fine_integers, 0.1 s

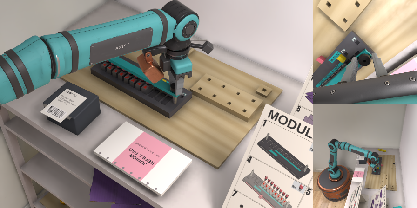R 767 -236 925, 0 1 -100, -60 -80 0, 35. Camera -61 -721 1820, 59 39 -71, 55 -84 -1
76716,-23596,92505,-29767,9860,40,3546

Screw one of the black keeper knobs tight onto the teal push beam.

76785,-23527,92472,-29815,9841,82,3398
